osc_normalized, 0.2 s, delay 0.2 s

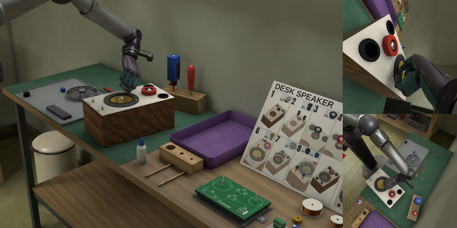R 551 -182 142, -58 5 -81, -19 -98 7, 0, tips 18 35 106, 19 55 108, 6 43 73, -10 40 65, -21 39 58. Base. Camera -424 -1495 821, 62 66 -43, 73 -68 1

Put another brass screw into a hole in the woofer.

[-0.004, -0.001, 0.003, 0.020, 0.038, 0.000, 0.99, -0.008, 0.001, 0.001, 0.000, 0.000, 0.000, 0.000, 0.000, 0.000, 0.000, 0.000, 0.000, 0.000, 0.000, 0.000, 0.000, 0.000, 0.000]
